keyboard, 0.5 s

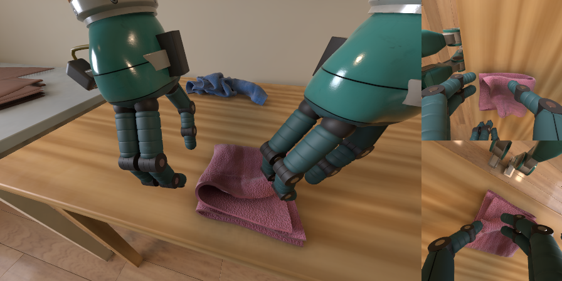R 106 145 108, -8 100 3, -96 -7 -28, 28, tips 0 -23 145, 12 22 147, -12 22 146. L -41 144 143, 19 98 -6, 25 1 97, 51, tips 0 35 146, 12 -33 147, -12 -33 146. Base. Head 14 39. Camera 230, 0 63 78, 100 0 0

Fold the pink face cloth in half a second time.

R> a4 f14 s5 k2 e19 j1
